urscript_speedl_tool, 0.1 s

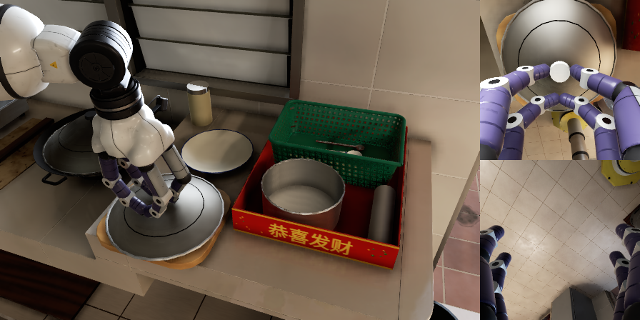R 227 314 -841, 0 100 0, -32 0 95, 202, tips 29 -117 235, 29 116 235, -29 116 235, -29 -116 235. L -212 581 608, 5 100 5, 89 -2 -46, 33, tips 29 29 235, 29 -30 235, -29 -11 229, -29 10 229. Camera 1553, -3 62 78, 100 4 0

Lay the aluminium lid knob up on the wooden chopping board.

speedl(in_tool([0.000, 0.000, 0.000, 0.00, 0.00, 0.00]), a=5) # right
rq_move(0) # right
set_thumb([0.000, 0.000, 0.000]) # right
set_index([0.000, 0.000, 0.000]) # right
set_middle([0.000, 0.000, 0.000]) # right
set_ring([0.000, 0.000, 0.000]) # right
speedl(in_tool([0.001, -0.001, -0.014, 0.00, 0.00, 0.00]), a=5) # left
rq_move(206) # left
set_thumb([0.000, 0.028, 0.002]) # left
set_index([0.000, -0.025, 0.003]) # left
set_middle([0.000, -0.026, 0.005]) # left
set_ring([0.000, 0.025, 0.005]) # left
